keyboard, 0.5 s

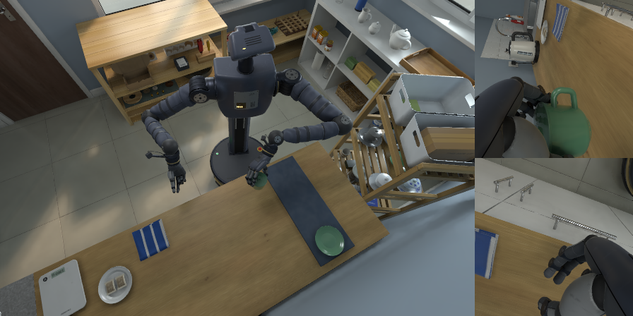R -294 1052 359, 11 33 -94, -4 94 33, 24, tips 15 27 124, 24 66 125, 6 66 126, -10 40 66, -22 39 59. L 112 1024 404, 15 78 -60, 93 9 35, 65, tips 15 -9 125, 21 -90 128, 4 -90 125, -13 -89 122, -28 -90 109. Base. Camera 1201, 1 89 45, 100 -1 0

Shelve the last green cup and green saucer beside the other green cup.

R> d1 s1 L> d1 x15 B -80 -6 8.2
